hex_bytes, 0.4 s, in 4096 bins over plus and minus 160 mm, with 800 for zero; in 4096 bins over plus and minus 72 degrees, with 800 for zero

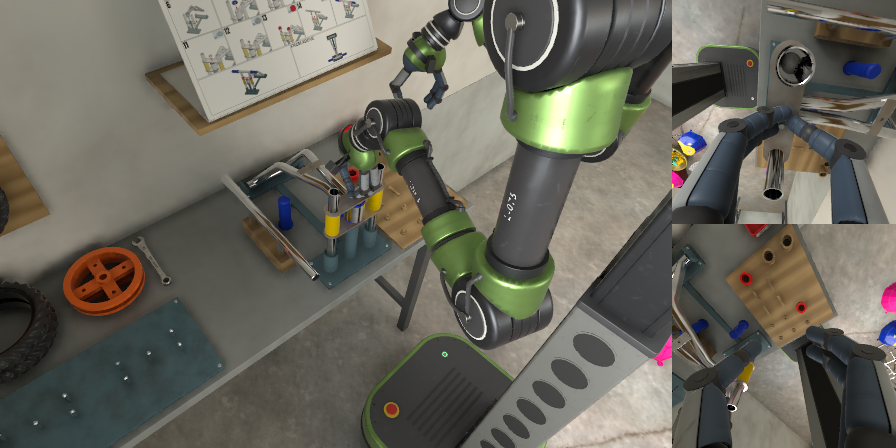R 205 656 915, 0 100 0, 98 0 20, 48, tips 0 -33 145, 12 32 146, -12 32 146. L 66 730 702, 0 100 0, -67 0 75, 1, tips 0 12 142, 12 0 143, -12 -12 146. Base. Camera 960, 3 77 64, 100 -4 0

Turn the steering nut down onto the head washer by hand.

8037FE8028008008009D98008008008008008008008008008167F28037FC8042DEEE880084A8258007E281F80082780F800800800
